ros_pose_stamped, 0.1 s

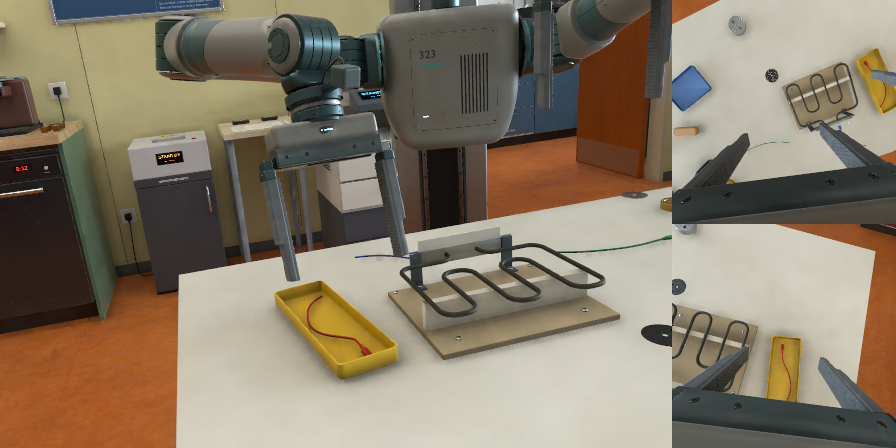R 763 -267 123, 31 11 -95, 35 -94 0, 128. L 655 74 274, 0 0 -100, 0 -100 0, 128. Camera 1396 -265 367, -95 -2 -30, 1 100 -9
right_pose: {position: {x: 0.7630, y: -0.2673, z: 0.1226}, orientation: {x: -0.971, y: -0.174, z: -0.163, w: 0.029}}
right_gripper: {position: 0.1277}
left_pose: {position: {x: 0.6551, y: 0.0743, z: 0.2740}, orientation: {x: -1.000, y: 0.000, z: 0.001, w: 0.001}}
left_gripper: {position: 0.1280}

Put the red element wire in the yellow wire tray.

right_pose: {position: {x: 0.7620, y: -0.2676, z: 0.1272}, orientation: {x: -0.971, y: -0.175, z: -0.163, w: 0.030}}
left_pose: {position: {x: 0.6556, y: 0.0744, z: 0.2735}, orientation: {x: -1.000, y: -0.001, z: 0.001, w: 0.000}}
